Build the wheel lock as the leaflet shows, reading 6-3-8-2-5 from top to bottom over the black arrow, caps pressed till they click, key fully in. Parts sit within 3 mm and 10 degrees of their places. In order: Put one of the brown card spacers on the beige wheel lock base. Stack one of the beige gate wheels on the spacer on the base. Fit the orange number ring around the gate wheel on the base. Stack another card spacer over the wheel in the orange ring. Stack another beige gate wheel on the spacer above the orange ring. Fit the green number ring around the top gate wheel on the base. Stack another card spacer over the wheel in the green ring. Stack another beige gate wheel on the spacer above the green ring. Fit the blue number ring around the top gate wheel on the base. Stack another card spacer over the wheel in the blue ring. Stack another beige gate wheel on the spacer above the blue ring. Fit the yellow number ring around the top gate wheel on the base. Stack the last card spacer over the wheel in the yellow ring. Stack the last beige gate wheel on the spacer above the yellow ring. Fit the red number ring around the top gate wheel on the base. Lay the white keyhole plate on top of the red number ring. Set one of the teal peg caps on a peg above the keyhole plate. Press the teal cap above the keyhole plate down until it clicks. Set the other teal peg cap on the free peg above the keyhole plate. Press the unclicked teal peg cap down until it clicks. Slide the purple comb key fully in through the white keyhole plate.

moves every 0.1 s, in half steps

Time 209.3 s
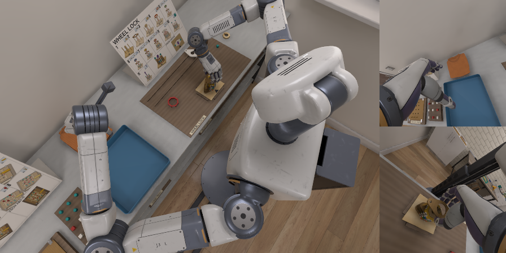C571 R518729398494599490580499440049t515515624i521578625m504579625r487573622l472575609e571651428 L412659306500600500593500462096t515512623i521394624m504394625r487393622l472396602e441646222

hold
R501504498
R500504500
R500504500
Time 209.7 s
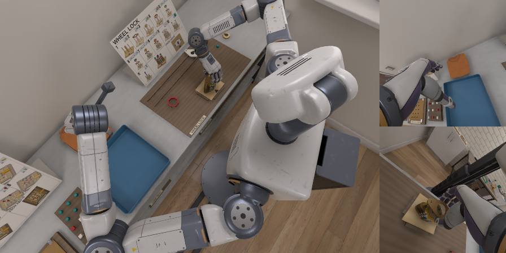C571 R518730398494599490579499439049t515515624i521578625m504579625r487573622l472575609e572651428 L412659306500600500593500462096t515512623i521394624m504394625r487393622l472396602e441646222

R500504500
R500504500
R500504500
R500504500
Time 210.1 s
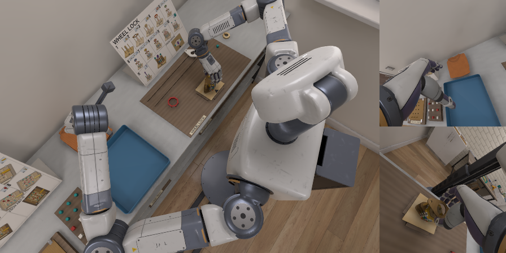C571 R518731398494599490579499439049t515515624i521578625m504579626r487573622l472575609e571651428 L412659306500600500593500462096t515512623i521394624m504394625r487393622l472396602e441646222

R500504500
hold
hold
hold
hold
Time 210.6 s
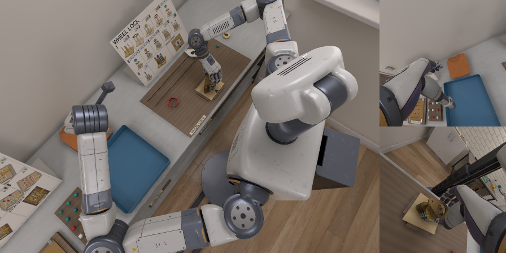C571 R518732398494599490580499439049t515515624i521578625m504579626r487573622l472575609e571651428 L412659306500600500593500462096t515512623i521394624m504394625r487393622l472396602e441646222

R498500499e497494501
Re497494501
hold
R500500500
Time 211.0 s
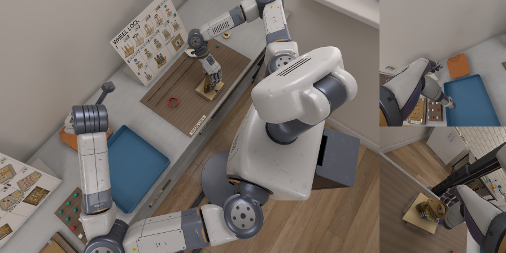C571 R518732398494599490580499439049t515515624i521578625m504579626r487573622l472575609e571651428 L412659306500600500593500462096t515512623i521394624m504394625r487393622l472396602e441646222

R502502501
hold
R503502499
hold
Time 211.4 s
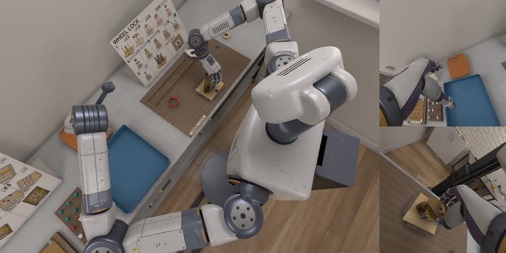C571 R518732398494599490580499439049t515515624i521578625m504579626r487573622l472575609e571651428 L412659306500600500593500462096t515512623i521394624m504394625r487393622l472396602e441646222

hold
R500500500
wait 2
R500502500497500503500
R499504502494500504500
R501506503491502505500
R501506503491500505500
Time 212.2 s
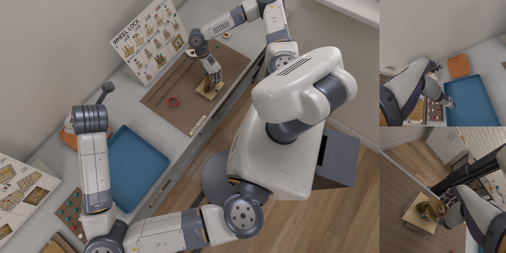C571 R518732398492599487579499439049t515515624i521578625m504579626r487573622l472575609e572651428 L412659306500600500593500462096t515512623i521394624m504394625r487393622l472396602e441646222

hold
hold
hold
R500504500 L500504500
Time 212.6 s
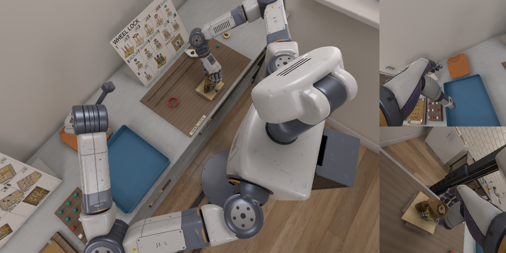C571 R518733398490598484580498439049t515515624i521578625m504579626r487573622l472575609e572651428 L412659306500600500593500462096t515512623i521394624m504394625r487393622l472396602e441646222

R500514500e500512500 L500514500e500514500
R500526500e500524500 L500526500e500526500
R500526500e500528500 L500528500e500528500
hold
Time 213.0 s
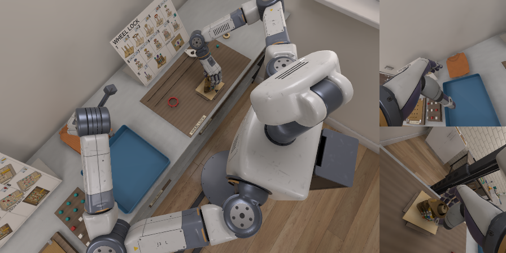C571 R518737398490598484580498439049t515515624i521578625m504579626r487573622l472575609e572655428 L412663306500600500593500462096t515512623i521394624m504394625r487393622l472396602e441650222

hold
R501500498
hold
hold
